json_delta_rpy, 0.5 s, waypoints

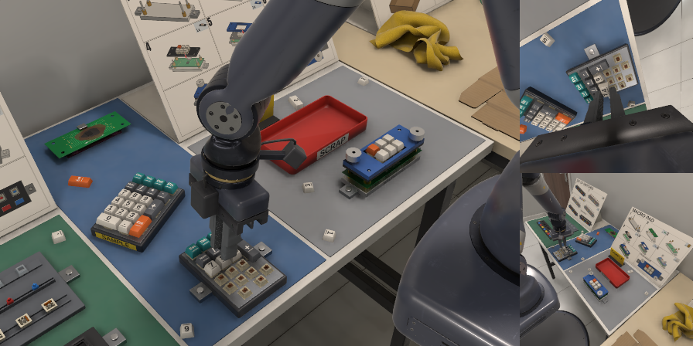R 384 223 870, 3 10 -99, -97 23 -1, 15. Base. Camera -10 604 1477, 49 -57 -66, -76 -65 0

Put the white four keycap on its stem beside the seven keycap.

{"arm": {"position": {"x": -9.3, "y": 27.3, "z": -10.3}, "rotation": {"roll": 0.6, "pitch": 0.0, "yaw": 5.8}, "grip": 0.09}}
